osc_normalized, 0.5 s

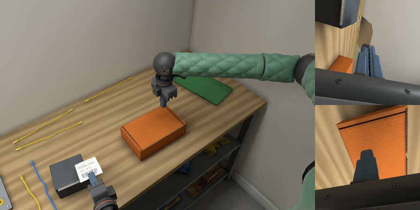R 681 -414 149, 0 0 -100, -98 18 0, 0. L 624 -7 146, 94 -29 -20, 19 -5 98, 0. Base. Camera 184 150 920, 48 -51 -72, -72 -69 1

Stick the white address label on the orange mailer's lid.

[0.001, -0.001, -0.001, 0.000, 0.000, 0.000, 1.00, 0.069, -0.676, 0.013, 0.005, 0.033, 0.101, 0.94, 0.000, 0.000, 0.000]
